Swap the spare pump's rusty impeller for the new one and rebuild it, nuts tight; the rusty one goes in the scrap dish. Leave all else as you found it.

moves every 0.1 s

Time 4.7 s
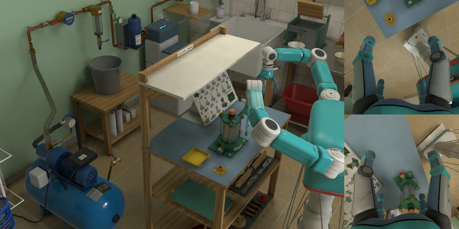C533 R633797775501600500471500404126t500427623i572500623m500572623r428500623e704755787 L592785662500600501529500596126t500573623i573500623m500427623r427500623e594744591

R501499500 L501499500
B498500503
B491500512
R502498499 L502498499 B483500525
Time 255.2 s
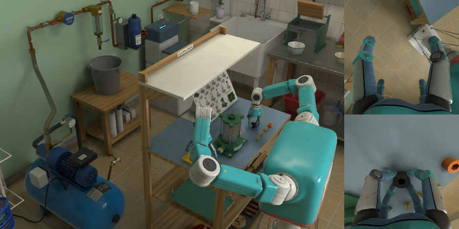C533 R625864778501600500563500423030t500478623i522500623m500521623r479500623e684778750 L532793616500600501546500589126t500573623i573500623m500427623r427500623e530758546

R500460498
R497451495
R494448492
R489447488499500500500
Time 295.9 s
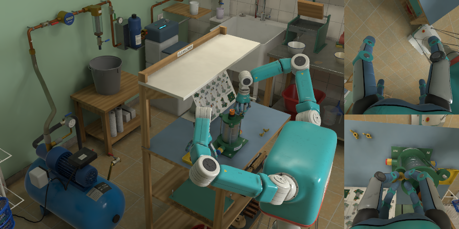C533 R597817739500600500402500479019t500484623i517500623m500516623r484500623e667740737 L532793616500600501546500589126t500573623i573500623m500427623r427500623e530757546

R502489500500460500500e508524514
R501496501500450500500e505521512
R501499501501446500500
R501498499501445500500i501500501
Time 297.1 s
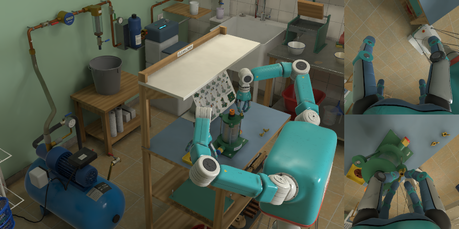C533 R597813740500600500585500447019t500484623i517500624m500516623r483500623e669752743 L532793616500600501546500589126t500573623i573500623m500427623r427500623e530758546

R501498499501445500500
R501499500501444500500
R501499500500445500500
R501498500500445500500e500500500
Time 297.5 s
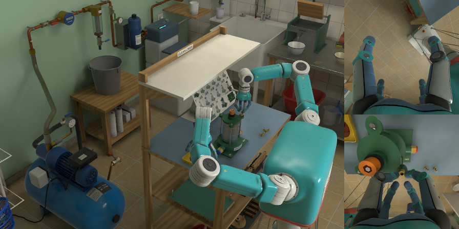C533 R597813740500600500596500527019t500484623i517500624m500516623r483500623e669754744 L532793616500600501546500589126t500573623i573500623m500427623r427500623e530758546

R501498500501445500500
R500498499501445501500
R501499499500444500500
R501499500500445500500
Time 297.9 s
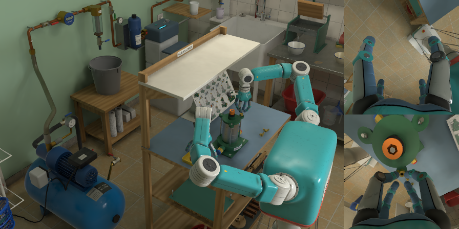C533 R597813740500600500545500589019t500484623i517500624m500516623r483500623e670755745 L532793616500600501546500589126t500573623i573500623m500427623r427500623e530758546

R501499500500446500500e500500500
R501499500500445500500
R500498499501444500500
R501503499501455500500
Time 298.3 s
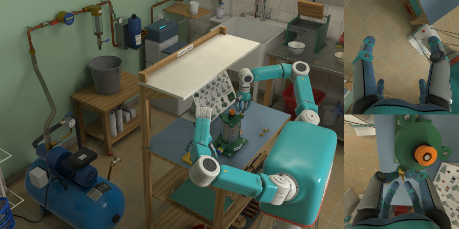C533 R597813740500600500466500594019t500484623i517500624m500516623r483500623e669756745 L532793616500600501546500589126t500573623i573500623m500427623r427500623e530758546

R501513500500477500500
R501516500
R500509500500499500500
R500501499
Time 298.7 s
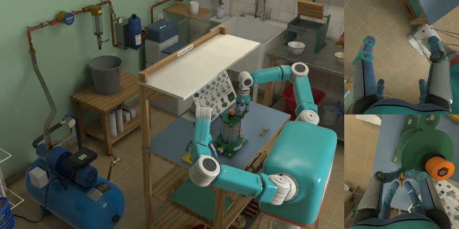C533 R597818740500600500447500585019t500484623i517500624m500516623r483500623e669758746 L532793616500600501546500589126t500573623i573500623m500427623r427500623e530758546

hold
hold
R501499500500522500500
R501499500500545500500e500495498
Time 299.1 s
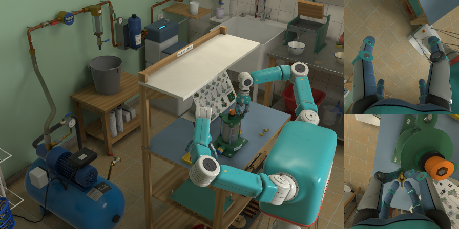C533 R597818740500600500458500591019t500484623i517500624m500516623r483500623e669758746 L532793616500600501546500589126t500573623i573500623m500427623r427500623e530758546

R501498500500553500500
R500498499500553500500
R501498499499554501500
R501498500499553501500
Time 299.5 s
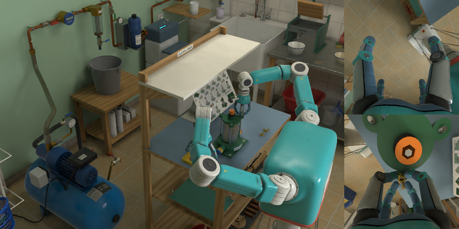C533 R597818740500600500535500594020t500484624i517500624m500517623r483500623e669756745 L532793616500600501546500589126t500573623i573500623m500427623r427500623e530757546

R501498500500553500500t500500499e500496498
R501499499500554500500
R500498499500553500500m500499499
R501498499499553500500e499497499
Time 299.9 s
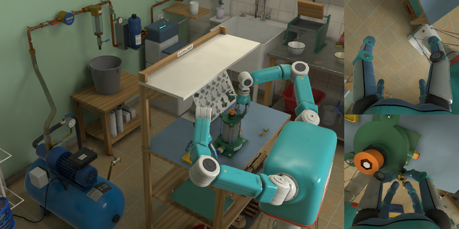C533 R597818740500600500592500540020t500484623i517500624m500517623r483500623e669755745 L532793616500600501546500589126t500573623i573500623m500427623r427500623e530758546

R500499499500553500500
R500499499500554500500m500498500
R500499500500553500500e499495498
R501498500499553500500
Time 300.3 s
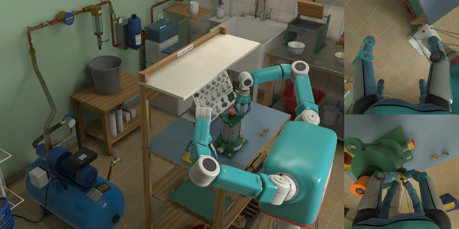C533 R597818740500600500593500463020t500484623i517500624m500517623r483500623e669754744 L532793616500600500546500589126t500573623i573500623m500427623r427500623e530757546

R500498499500554500500
R500499499500554500500
R501499499500553500500t500500501m500498499e499495497
R501498500499553500500
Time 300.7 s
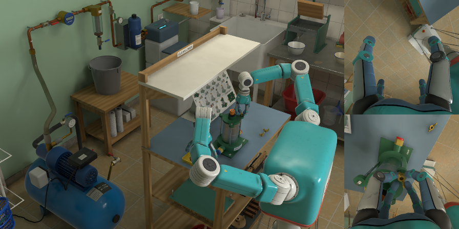C533 R597818740500600500538500407020t500483623i517500624m500516623r483500623e669752744 L532793616500600500546500589126t500573623i573500623m500427623r427500623e530758546

R500498500499553500500
R500499500500553500500t500501500
R501499499500553500500e499495498
R501499499500553500500
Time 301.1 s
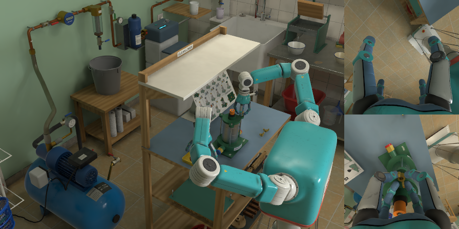C533 R597818740500600500460500408020t500483624i517500624m500516623r483500623e669751743 L532793616500600501546500589126t500573623i573500623m500427623r427500623e530758546

R501499500499554500500t500501499
R501497500499549500500e499495497
R501489499500523500500
R501480499500493500500t500501499
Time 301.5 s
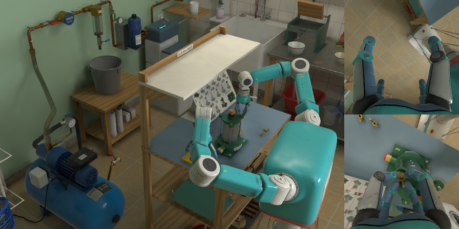C533 R597817740500600500415500448020t500483623i517500624m500516623r483500623e668748742 L532793616500600500546500589126t500573623i573500623m500427623r427500623e530758546

R501484499500468500500
R501494499500453500500t500501500m500501500
R501499500501447500500
R501499500501446500500t500499500e501502501
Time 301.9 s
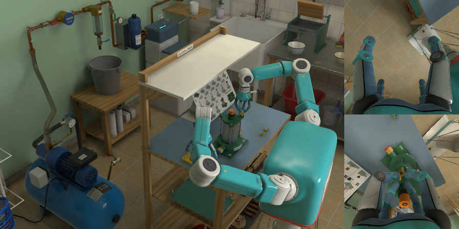C533 R597813740500600500461500408018t500484623i517500624m500516623r483500623e669750742 L532793616500600501546500589126t500573623i573500623m500427623r427500623e530758546

R501498500500445500500t500499500
R501498499500445500500
R501499500501445500500
R500499500501445501500e501502501
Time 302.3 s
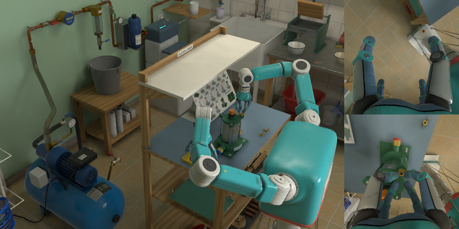C533 R597813740500600500540500408020t500483623i517500624m500516623r483500623e669751743 L532793616500600501546500589126t500573623i573500623m500427623r427500623e530758546

R501499499500445500500
R501499499500445500500
R501499500500445500500
R501498500501445500500
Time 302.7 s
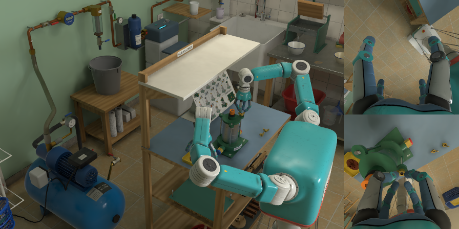C533 R597813740500600500594500467020t500483623i517500624m500516623r483500623e669753744 L532793616500600501546500589126t500573623i573500623m500427623r427500623e530758546

R501498500501445500500e500502501
R501499499500446500500
R500499499500445500500
R501499500500445500500e500502501
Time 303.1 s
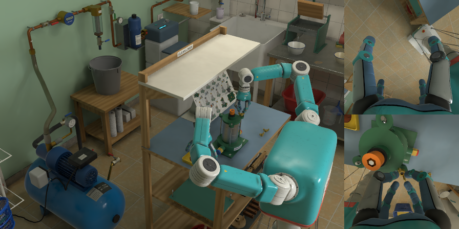C533 R597813740500600500588500547020t500483623i517500624m500516623r483500623e669754745 L532793616500600501546500589126t500573623i573500623m500427623r427500623e530758546

R501498500500445500500
R501498499500445501500
R501499500500445500500
R501499500501446500500e500501500
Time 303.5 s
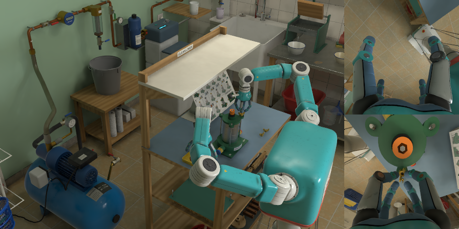C533 R597813740500600500526500597020t500483623i517500624m500516623r483500623e670756745 L532793616500600501546500589126t500573623i573500623m500427623r427500623e530757545

R500499500501445500500
R500498499500445500500
R501498500500445500500
R501501500500449500500e501501501
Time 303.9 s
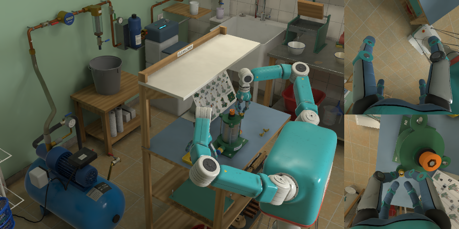C533 R597813739500600500456500590020t500483623i517500624m500516623r483500623e669757746 L532793616500600501546500589126t500573623i573500623m500427623r427500623e530758546

R501509499500468500500
R500516499500488500500
R501513500
hold
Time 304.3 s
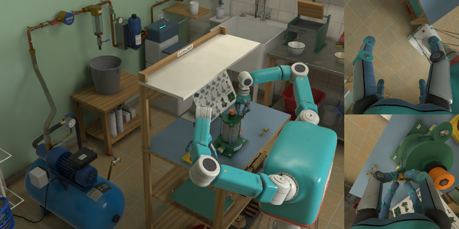C533 R597818740500600500425501566020t500483623i517500624m500516623r483500623e669758746 L532793616500600501546500589126t500573623i573500623m500427623r427500623e530757545

hold
hold
R500498500500523500500
R500498500500547500500
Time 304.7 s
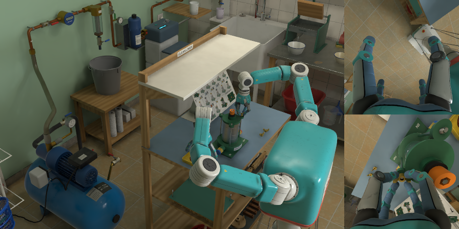C533 R597818740500600500434500575020t500483623i517500624m500516623r483500623e669758746 L532793616500600501546500589126t500573623i573500623m500427623r427500623e530757545

R501499499500556500500
R501499499500555500500e500496498
R501499499500556500500i499500499r501500500
R501498499500556500500
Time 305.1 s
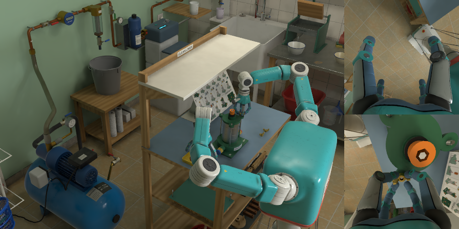C533 R597818740500600500501500600020t500483623i517500624m500516623r483500623e669757746 L532793616500600500546500589126t500573623i573500623m500427623r427500623e530758546

R501499499500556500500e500497499
R501499499500556501500
R500498499500556501500i498500499r501500500
R500499500499555500500e499496498
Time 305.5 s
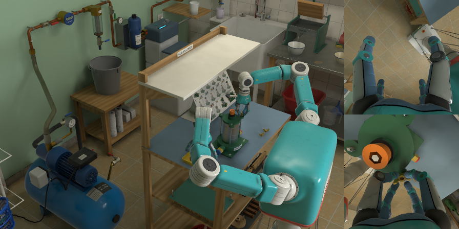C533 R597818740500600500581500558020t500483623i517500623m500516623r483500623e669756745 L532793616500600501546500589126t500573623i573500623m500427623r427500623e530757546

R500499500499556500500
R500498499500556500500
R500499499500556500500
R501498500500555500500e499495498
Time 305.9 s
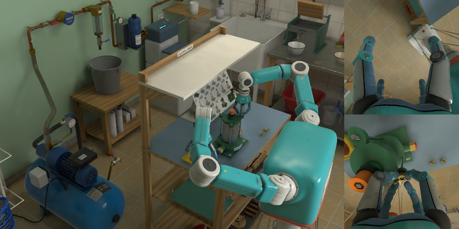C533 R597818740500600500599500489019t500484623i517500623m500516623r484500623e669755745 L532793616500600501546500589126t500573623i573500623m500427623r427500623e530758546

R501498500500556500500i497500499
R500499499500556500500
R501499499499556500500r501500499
R501498499499556500500e499494497
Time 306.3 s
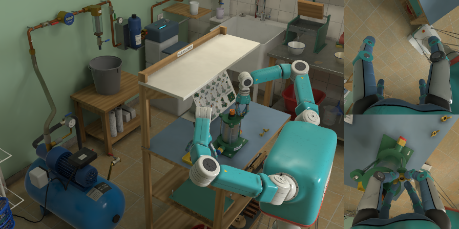C533 R597818740500600500551500414020t500483623i517500623m500516623r484500623e669753744 L532793616500600501546500589126t500573623i573500623m500427623r427500623e530758546

R501498499500556500500
R500498499500556500500
R500499499499556500500
R501499499499556500500i497500500e499495498
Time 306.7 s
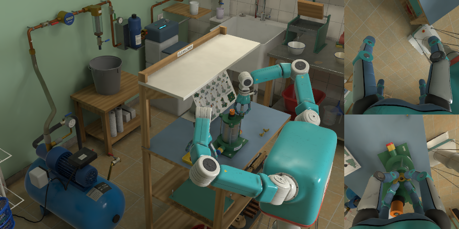C533 R597818740500600500470500405020t500483623i517500623m500516623r484500623e669751743 L532793616500600500546500589126t500573623i573500623m500427623r427500623e530758546

R501498499500556500500
R500496499500550500500
R500489500500525500500
R500481500500494500500i498500499
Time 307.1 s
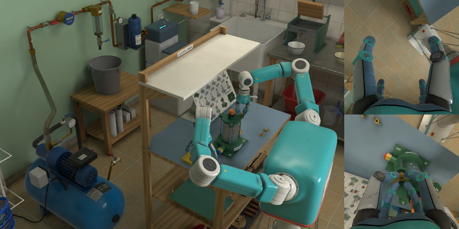C533 R597816740500600500419500442020t500483623i516500624m500516623r483500623e669750742 L532793616500600500546500589126t500573623i573500623m500427623r427500623e530757545

R501484499500469500500
R501493499500453500500i500500499e501501500
R501499500500446500500i502500500e500502501
R501499500501445500500
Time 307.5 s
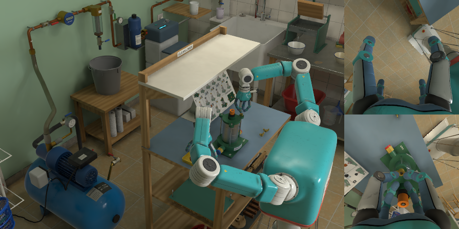C533 R597813740500600500467500406020t500483623i515500623m500516623r484500623e669750742 L532793616500600500546500589126t500573623i573500623m500427623r427500623e530757546

R501499500501445500500
R501499500500445500500
R501499500500445500500e501502501
R501499499501445500500
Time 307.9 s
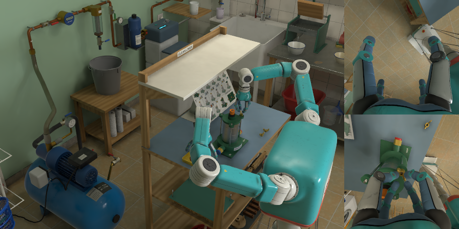C533 R597813740500600500547500412020t500483623i516500623m500516623r484500623e669752743 L532793616500600501546500589126t500573623i573500623m500427623r427500623e530757545

R501498499501445501500
R501499500500444500500
R501499500500445500500
R500498499500445500500e500501500
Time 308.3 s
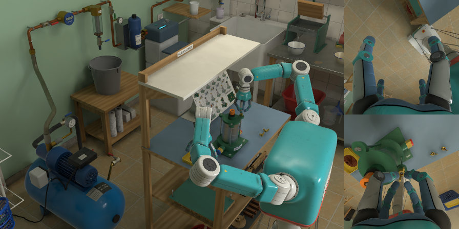C533 R597813740500600500597500475020t500483623i516500623m500516623r484500623e669754744 L532793616500600501546500589126t500573623i573500623m500427623r427500623e530757545

R501498499501445500500
R501498499501445500500
R501499500500445500500
R501499500500445500500e500501501
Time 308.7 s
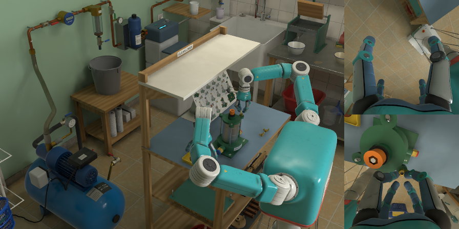C533 R597813740500600500585500553020t500483623i516500623m500516623r484500623e669755745 L532793616500600501546500589126t500573623i573500623m500427623r427500623e530758546

R501499500500445500500
R501498499500446500500
R501499500500445500500
R500499500500444501500
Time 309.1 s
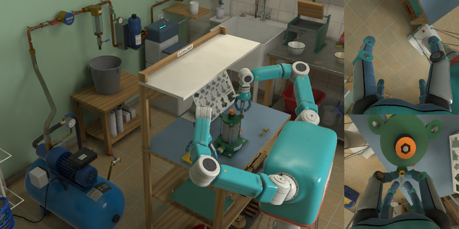C533 R597813740500600500519500598020t500483623i516500623m500516623r484500623e669756745 L532793616500600501546500589126t500573623i573500623m500427623r427500623e530757545

R501499500500445500500e500501500
R501499500501446500500
R500498499501445500500
R501500499500449500500
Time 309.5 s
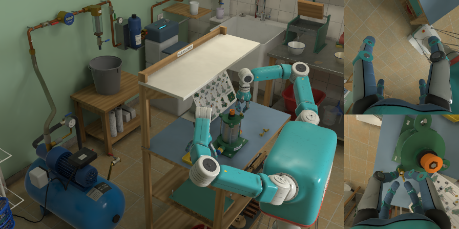C533 R597813740500600500440500580020t500483623i516500623m500516623r484500623e669757746 L532793616500600501546500589126t500573623i573500623m500427623r427500623e530758546

R501509500500468500500
R501516500500488500500
R501512499
Re500498499
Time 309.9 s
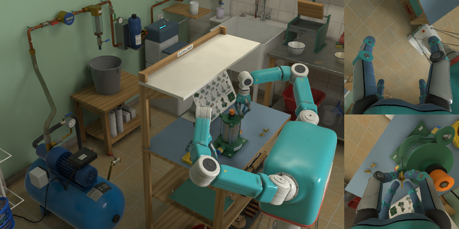C533 R597818740500600500420500560020t500483623i516500623m500516623r484500623e669759747 L532793616500600501546500589126t500573623i573500623m500427623r427500623e530758546

hold
hold
R500499500500522500500
R500499500500544500500
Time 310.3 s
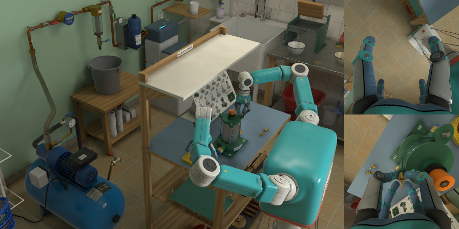C533 R597818739500600500428500570020t500483623i516500623m500516623r484500623e669758746 L532793616500600501546500589126t500573623i573500623m500427623r427500623e530758546

R501499500500552500500
R501499500500553500500e500496499
R501499500500554500500
R500499500500553501500
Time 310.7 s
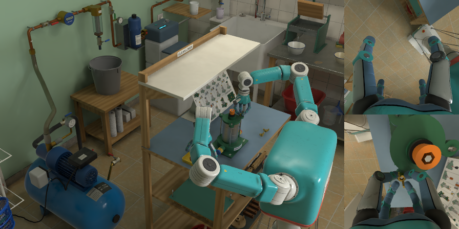C533 R597818740501600500499500600020t500483623i516500623m500517623r484500623e669757746 L532793616500600501546500589126t500573623i573500623m500427623r427500623e530757545

R501499500500553501500t500501500
R501499499500553500500e500496498
R500499499499553500500
R500499499499553500500t500501500
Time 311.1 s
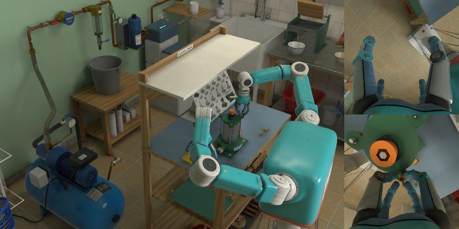C533 R596818740500600500571500571020t500484623i516500623m500517623r484500623e669756745 L532793616500600500546500589126t500573623i573500623m500427623r427500623e530758546

R501499500500553500500m500499500
R501499500500553500500e500495498
R500499500500553500500
R500499499500553500500
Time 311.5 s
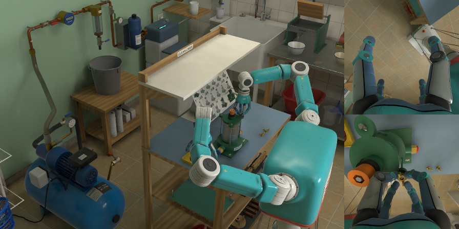C533 R597818740500600500600500500020t500484623i516500623m500517623r484500623e669755745 L532793616500600501546500589126t500573623i573500623m500427623r427500623e530757546

R500499499500553500500
R500498499499552500500m500498500e499495498
R500499499499553500500
R500499500500553500500
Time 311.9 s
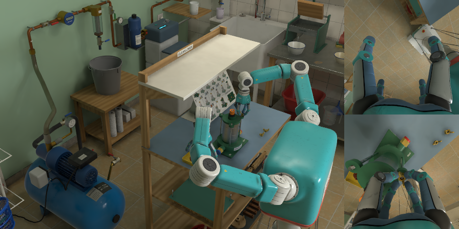C533 R597818740500600500570500429019t500484623i516500623m500517624r484500623e669754744 L532793616500600501546500589126t500573623i573500623m500427623r427500623e530757546

R500499500500553500500
R500499500500553500500e499496498
R500499499500552500500t500499500r499500500
R500499499500553500500
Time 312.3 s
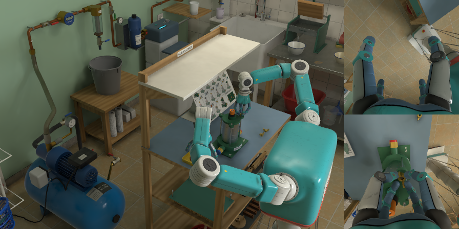C533 R597818740500600500508500400019t500484623i516500623m500516624r484500623e669752744 L532793616500600501546500589126t500573623i573500623m500427623r427500623e530758546

R500499500500553500500e499495498
R500499500499552500500
R500499500499553500500
R500497500500548500500t500501500m500500499
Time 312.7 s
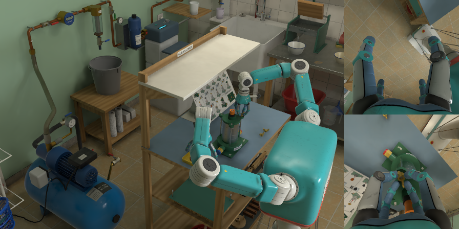C533 R596818740500600500428500431019t500483623i516500623m500515623r484500623e668751743 L532793616500600501546500589126t500573623i573500623m500427623r427500623e530757545

R501489500500523500500
R501481499500493500500
R501485499500469500500e502497498
R501494499501453500500m500501500e501499499
